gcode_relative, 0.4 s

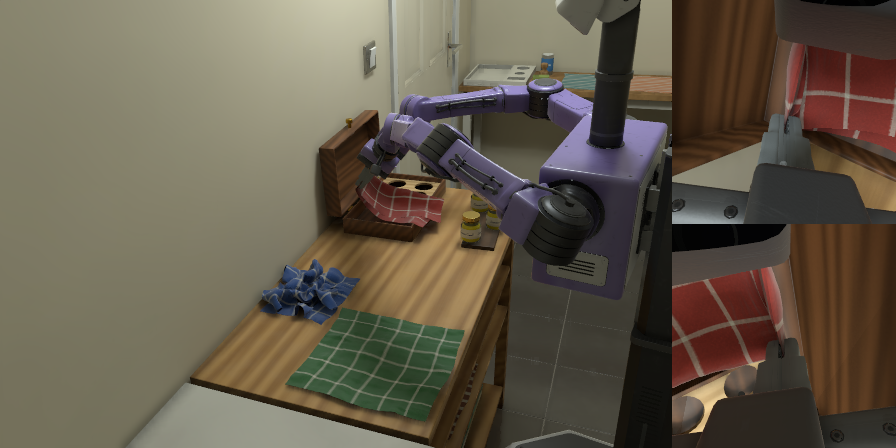R 696 -235 943, 56 15 -81, 80 13 58, 3. L 679 -129 942, 59 -8 -80, -80 -13 -58, 3. Base. Camera -167 1277 1642, 50 -74 -45, -85 -53 -7

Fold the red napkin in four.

T1 G91 G1 X0.2 Y0.3 Z-0.7 A0.0 B-0.3 C0.0 S0.0
T2 G91 G1 X-0.2 Y0.1 Z-0.8 A0.0 B-0.2 C0.0 S3.9
